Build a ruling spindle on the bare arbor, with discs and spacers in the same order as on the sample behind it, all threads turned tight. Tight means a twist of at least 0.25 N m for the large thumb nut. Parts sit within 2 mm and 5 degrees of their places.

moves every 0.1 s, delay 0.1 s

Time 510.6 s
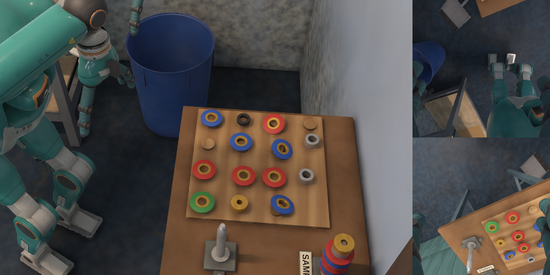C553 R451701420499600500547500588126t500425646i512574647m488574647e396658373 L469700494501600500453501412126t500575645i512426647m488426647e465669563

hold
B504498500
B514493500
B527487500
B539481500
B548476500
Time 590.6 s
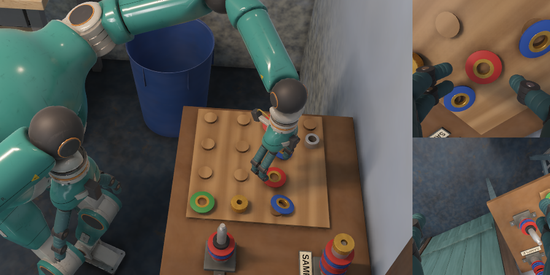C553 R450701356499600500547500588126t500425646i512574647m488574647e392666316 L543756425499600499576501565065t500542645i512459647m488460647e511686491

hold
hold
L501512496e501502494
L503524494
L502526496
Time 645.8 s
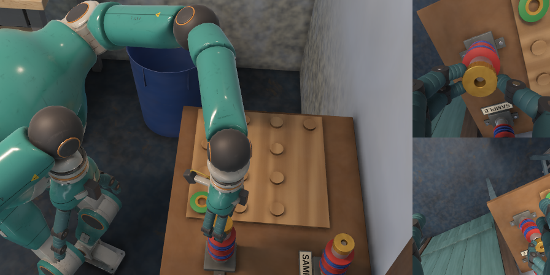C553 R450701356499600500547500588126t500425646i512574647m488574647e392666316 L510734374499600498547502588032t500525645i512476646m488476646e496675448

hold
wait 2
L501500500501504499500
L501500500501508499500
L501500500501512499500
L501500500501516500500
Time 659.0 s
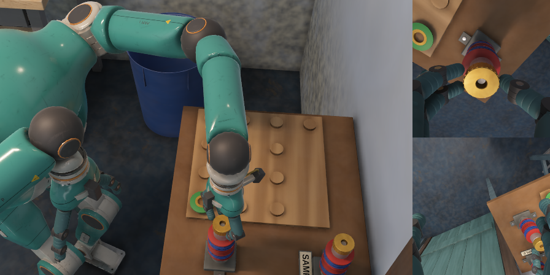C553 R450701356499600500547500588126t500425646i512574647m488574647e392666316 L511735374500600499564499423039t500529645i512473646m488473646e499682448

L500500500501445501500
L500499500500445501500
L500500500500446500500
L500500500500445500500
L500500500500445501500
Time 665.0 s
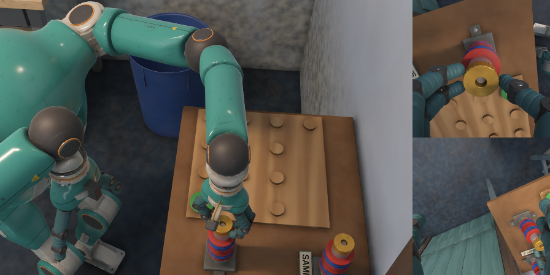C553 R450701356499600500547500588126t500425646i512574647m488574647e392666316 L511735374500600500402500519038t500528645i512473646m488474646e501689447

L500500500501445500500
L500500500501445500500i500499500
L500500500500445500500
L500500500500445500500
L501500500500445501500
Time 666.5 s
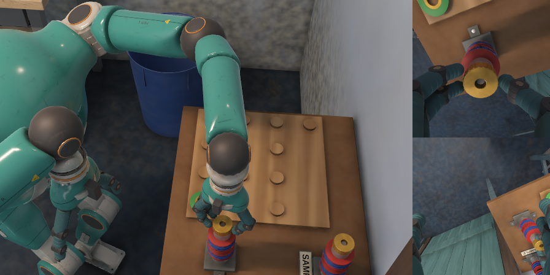C553 R450701356499600500547500588126t500425646i512574647m488574647e392666316 L511735374500600500597500474039t500529645i512472646m488473646e498681447

L500500500500445500500
L500501500500445501500
L500500499500445500500
L500499500500446500500
L500500500500448500500
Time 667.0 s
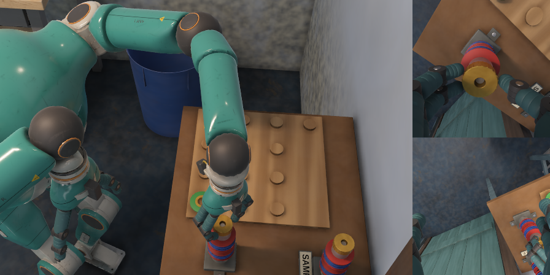C553 R450701356499600500547500588126t500425646i512574647m488574647e392666316 L510735374501600500572499569039t500529645i512472646m488472646e497678447

L501500500500456500500
L501500500500469500500
L500500500500483500500
hold
hold
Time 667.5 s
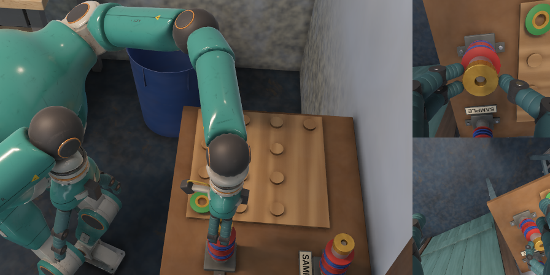C553 R450701356499600500547500588126t500425646i512574647m488574647e392666316 L511735374500600501521499598039t500529645i512472646m488472646e496676446

hold
L500500500500503500500t500495500i500504500m500505500
L500500500500507500500
L500500501500514500500t500498500i500504500
L500500500500523500500i500500501m500500501
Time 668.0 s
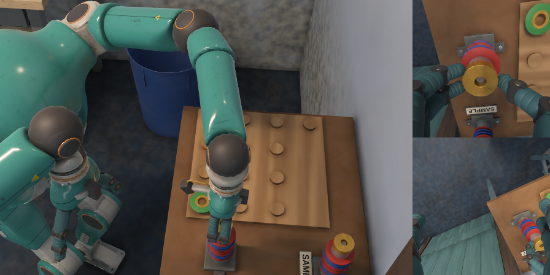C553 R450701356499600500547500588126t500425646i512574647m488574647e392666316 L511735374501600500529499596035t500526646i512474646m488475647e496676447

L500500500500536500500t500494498i500504499m500503499
L500500500500548500500t500489497i500509498m500507498
L500500500500553500500t500487496i500511497m500510497
L499500500500555500500e502503501
L499500500500555500500t500487496i500511497m500511497
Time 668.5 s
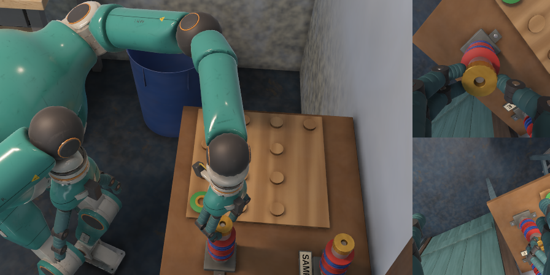C553 R450701356499600500547500588126t500425646i512574647m488574647e392666316 L511735374500600500588500547031t500524645i512476647m488476646e498679447

L499500501500555500500
L499500501500554500500m500510497
L499500501500555500500
L499500501500555500500
L500500501500554500500
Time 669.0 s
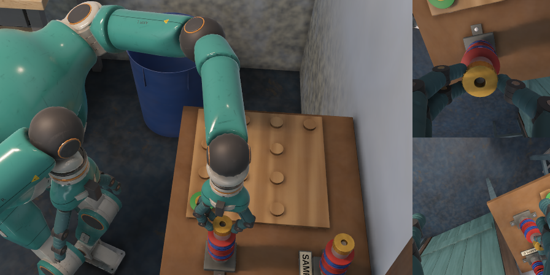C553 R450701356499600500547500588126t500425646i512574647m488574647e392666316 L511735374500600500586500450031t500524645i512476646m488477646e499683447

L500500502500554499500
L500500502500555499500
L500500502500555500500
L501500502500554500500
L501500501500554500500
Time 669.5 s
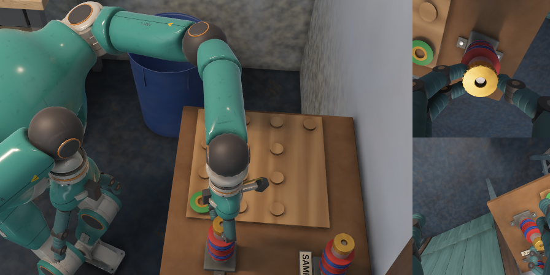C553 R450701356499600500547500588126t500425646i512574647m488574647e392666316 L510735374500600499503499400031t500525645i512477646m488477646e501686447

L501500501500555499500e500500501
L501500501500555499500
L501500501500554500500
L501500501500554500500
L501500501500555500500
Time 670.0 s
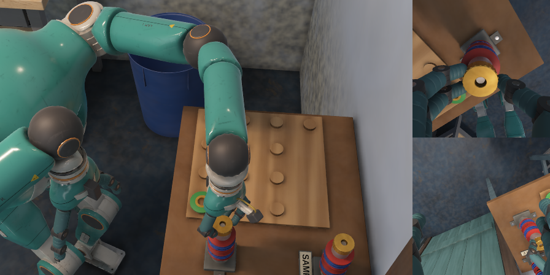C553 R450701356499600500547500588126t500425646i512574647m488574647e392666316 L510735374499600500412500453031t500525645i512477646m488477646e501688447

L501500500500555500500
L501500500499555500500
L501500500499554499500t500490497i500507498m500505499
L501500500499555499500t500489497m500506499
L501500500500554500500t500488496i500509497m500507498
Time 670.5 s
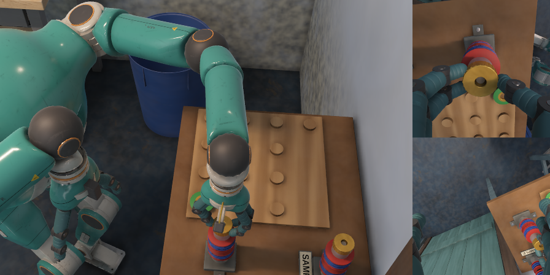C553 R450701356499600500547500588126t500425646i512574647m488574647e392666316 L510736374500600500409500542031t500525645i512476646m488477646e502690447

L501500500500552500500t500486496i500510497m500509498
L500500499500543500500
L500500499500532500500t500488496i500509497m500508498
L500500499500517500500t500491498i500507498m500506499
hold
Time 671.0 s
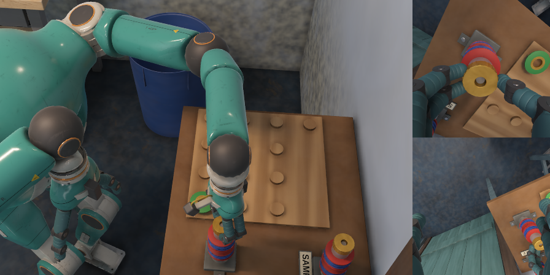C553 R450701356499600500547500588126t500425646i512574647m488574647e392666316 L511736374500600501465499594031t500525645i512476646m488477647e501692446

Lt500490497
hold
Lt500492498i500505499m500504499
L500500500499499500500t500498500i500502500m500501500
L500500500499496500500t500501500i500499500m500499500
L500500500500489500500t500502500i500498500m500498500
L500500500501480500500t500503500i500497500m500497500
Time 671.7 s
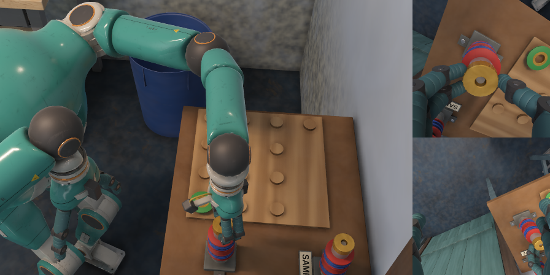C553 R450701356499600500547500588126t500425646i512574647m488574647e392666316 L511735374500600500461500592034t500527646i512475647m488476647e502692446

L500500500500465500500
L500500500500452500500e499493502
L500500500500446500500m500498500
L500500500500445500500
L500500500500445501500
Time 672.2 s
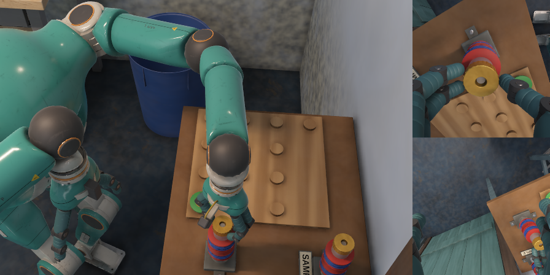C553 R450701356499600500547500588126t500425646i512574647m488574647e392666316 L511736374500600500404500529039t500529646i512473647m488472647e501689447

L500500500500445501500
L500500500501445500500
L500500500501445500500
L500500500500446500500
L501500501500446500500
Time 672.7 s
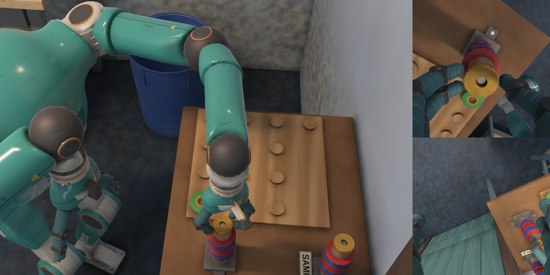C553 R450701356499600500547500588126t500425646i512574647m488574647e392666316 L510736374500600500425500434040t500529646i512473647m488472647e501688447

L500500501500445500500
L500500500500445500500
L500500500500444500500
L500500500500445501500
L500500500500445501500e497491500
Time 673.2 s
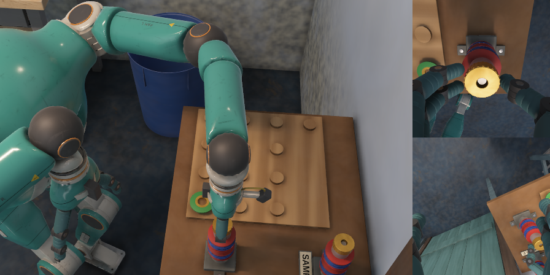C553 R450701356499600500547500588126t500425646i512574647m488574647e392666316 L511736374500600500508500400040t500529646i512473647m488472647e501686447

L501500500500445500500
L500499500500446500500
L500500500501446501500
L500500500501445500500
L500500500500444500500
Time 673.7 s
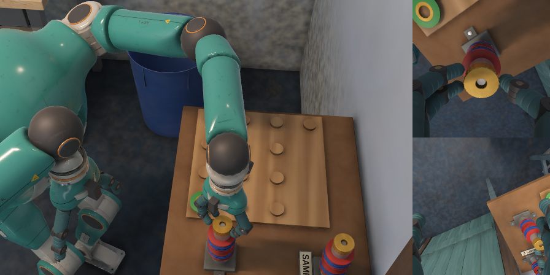C553 R450701356499600500547500588126t500425646i512574647m488574647e392666316 L511735374500600500589500455040t500529646i512473647m488472647e499682447

L500500500500445500500
L500500500500445500500
L500500499500446500500
L500500500500445501500
L500500500500445501500
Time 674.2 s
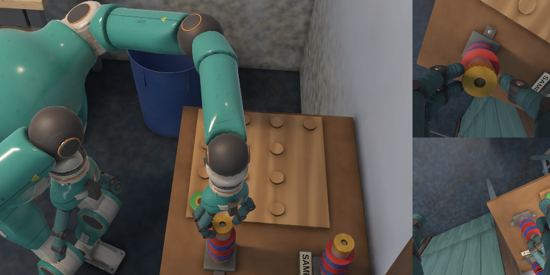C553 R450701356499600500547500588126t500425646i512574647m488574647e392666316 L511736374500600500579500561040t500529646i512473647m488472647e498679447

L500500500500447500500
L500500500500457500500
L500500500500469500500
L500500500500483500500
L500500500
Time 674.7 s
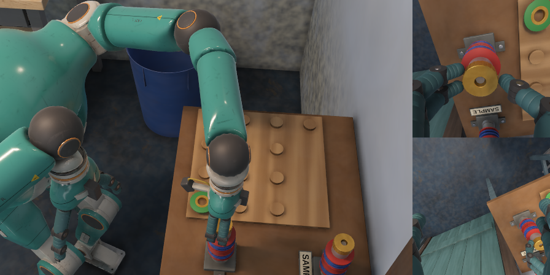C553 R450701356499600500547500588126t500425646i512574647m488574647e392666316 L511736374500600500523500597040t500529646i512473647m488472647e496677447

hold
hold
L500500500500503500500t500494500i500506500m500506500
L500500500500507500500
L500500500500514500500t500494500m500506500
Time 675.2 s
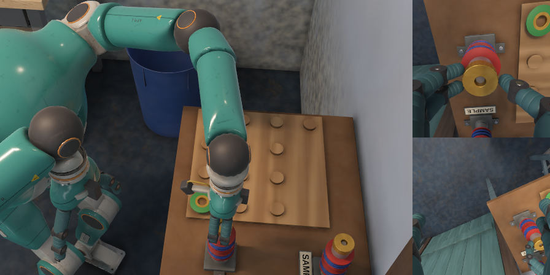C553 R450701356499600500547500588126t500425646i512574647m488574647e392666316 L511736374500600500525500597035t500527646i512475647m488474647e496677447

L500500500500522500500t500498499i500502499m500502499
L500500500500535500500t500488496i500509497m500508497e501502500
L500500500500546500500t500479492i500516495m500516495
L500500500500551500500t500473488i500522492m500521492
L499500500500552500500t500474489
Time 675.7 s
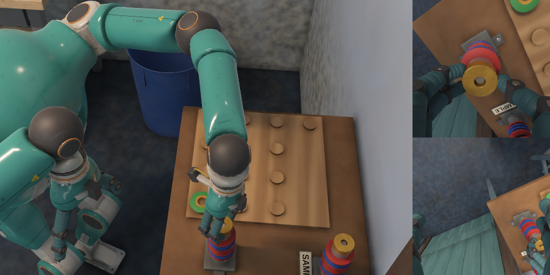C553 R450701356499600500547500588126t500425646i512574647m488574647e392666316 L511736374500600500576500565031t500524645i512476647m488477647e498679447

L499500501500552499500
L499499501500552499500m500520493
L499499501500552500500
L499500501500552500500
L500500501500552500500
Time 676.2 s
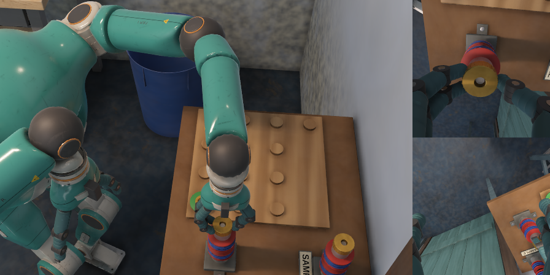C553 R450701356499600500547500588126t500425646i512574647m488574647e392666316 L511736374500600500597500475030t500524645i512477646m488477646e499683447

L500499502500552499500
L500499502500547499500
L500500502500539500500e501501502
L500500502500531500500
L500499502500525500500
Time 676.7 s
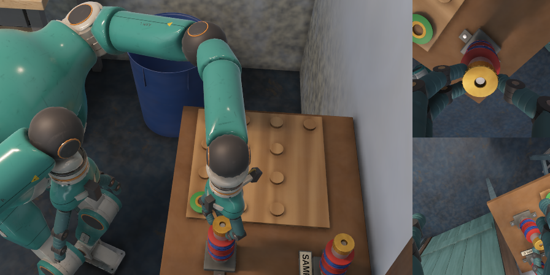C553 R450701356499600500547500588126t500425646i512574647m488574647e392666316 L510736374500600500542500409030t500524645i512477646m488477646e500685447

L501499502500522500500
L501499502500521499500
L501499502500521499500
L501499502500521500500
L501499502500521500500
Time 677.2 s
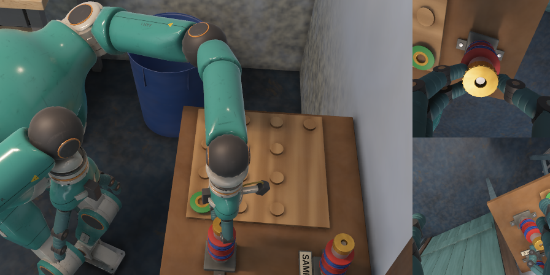C553 R450701356499600500547500588126t500425646i512574647m488574647e392666316 L510736374500600500506500400030t500524645i512477646m488478646e500686447

L501499502500521500500
L501499501500521499500
L501499501500521499500
L501499501499521500500
L501499501500522500500
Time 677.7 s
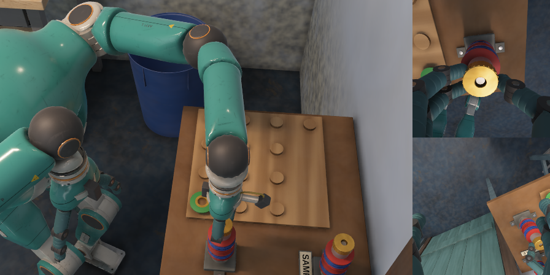C553 R450701356499600500547500588126t500425646i512574647m488574647e392666316 L510736374500600500467500406030t500524645i512477646m488478646e501687447

L501499501500522500500
L501499501500521500500
L502499501499521500500
L502499501499521500500
L501499501500521500500
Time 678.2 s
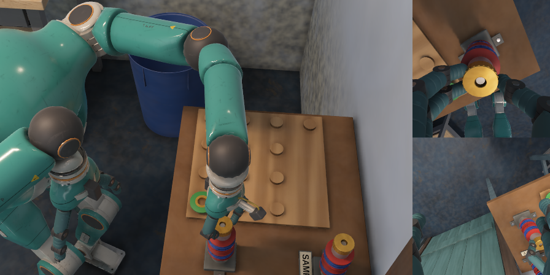C553 R450701356499600500547500588126t500425646i512574647m488574647e392666316 L510736374499600500430499429030t500524645i512477646m488478646e501688447

L501499501500521499500
L501499501500522500500
L502499501499522500500
L502499500499521500500
L501499500500520500500
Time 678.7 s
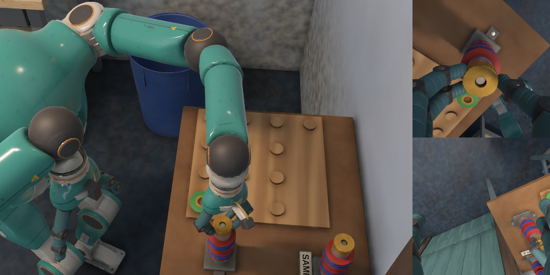C553 R450701356499600500547500588126t500425646i512574647m488574647e392666316 L510736374500600500409499458030t500525645i512477646m488478646e501689447

L501499500500516500500
L501499500500511500500
L501499500500508500500
L501499500500508500500
L501499500499508500500
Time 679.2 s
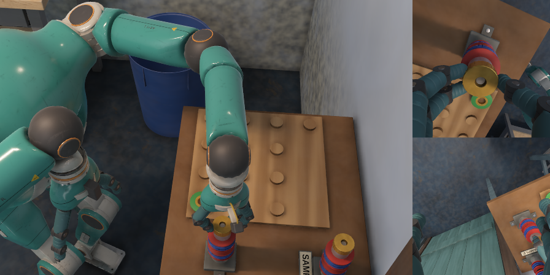C553 R450701356499600500547500588126t500425646i512574647m488574647e392666316 L510736374500600501402500481030t500524645i512477646m488478646e501690446

L501499500499507500500
L501499500500507500500
L501499500500508500500
L501499500500508500500
L501499500499508500500
